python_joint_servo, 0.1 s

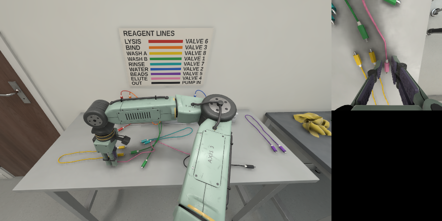R joints 24 106 -84 123 106 -83 6, 534 267 882, 0 7 -100, -100 -5 0, 23. Torso joints 618. Base. Head 6 36. Camera 243 9 1364, 81 8 -58, 10 -100 0
arm.servo_j([0.425, 1.842, -1.457, 2.138, 1.853, -1.452, 0.096])
arm.gripper.move(0.023)
torso.move(0.618)
base.move(0.000, 0.000, 0.000)
head.move(0.100, 0.621)

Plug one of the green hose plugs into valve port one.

arm.servo_j([0.424, 1.832, -1.479, 2.146, 1.832, -1.436, 0.104])
head.move(0.099, 0.623)
